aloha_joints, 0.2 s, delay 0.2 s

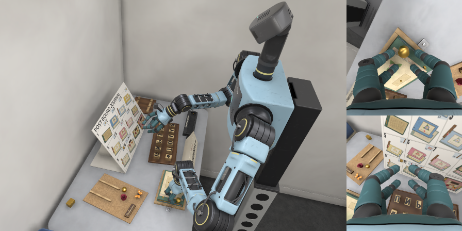R joints 0 24 -35 118 1 -56 115, 482 -81 208, 71 27 -65, 36 -93 0, 16, tips 19 -16 131, 19 16 131, -19 16 131, -19 -16 131. L joints 21 51 -78 114 31 -66 -70, 273 164 47, 5 -6 -100, 76 65 0, 38, tips 19 28 131, 19 -27 131, -19 -20 131, -19 21 131. Torso joints 821. Base. Camera 254 830 1083, 9 -76 -64, -98 -19 9
[0.370, 0.891, -1.355, 1.998, 0.538, -1.157, -1.218, 0.34, 0.019, 0.028, 0.131, 0.019, -0.027, 0.131, -0.019, -0.020, 0.131, -0.019, 0.021, 0.131, -0.008, 0.427, -0.602, 2.059, 0.017, -0.982, 2.002, 0.15, 0.019, -0.016, 0.131, 0.019, 0.016, 0.131, -0.019, 0.016, 0.131, -0.019, -0.016, 0.131, 0.821, 0.000, 0.000, 0.000]

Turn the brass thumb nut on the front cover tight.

[0.372, 0.896, -1.353, 2.011, 0.542, -1.166, -1.217, 0.31, 0.018, 0.025, 0.131, 0.019, -0.026, 0.131, -0.019, -0.024, 0.131, -0.019, 0.025, 0.131, -0.008, 0.427, -0.602, 2.059, 0.017, -0.982, 2.002, 0.15, 0.019, -0.016, 0.131, 0.019, 0.016, 0.131, -0.019, 0.016, 0.132, -0.019, -0.016, 0.131, 0.821, 0.000, 0.000, 0.000]
